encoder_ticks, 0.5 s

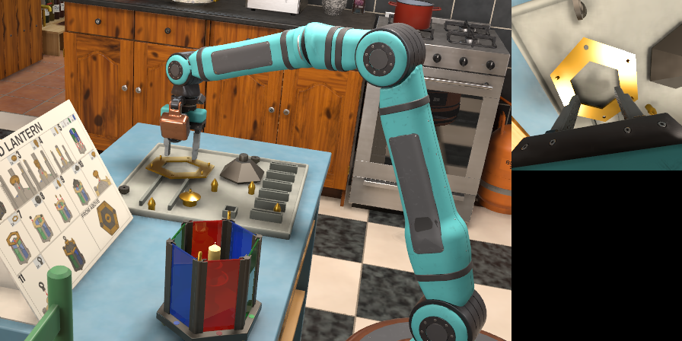R joints 45 19 91 5 72 -115, 614 -519 59, 3 8 -100, -93 36 0, 63. Camera 789 1118 731, -21 -89 -39, -98 19 8
2555,2259,3087,2102,2868,739,63

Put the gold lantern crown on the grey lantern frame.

2555,2266,3109,2103,2838,736,63
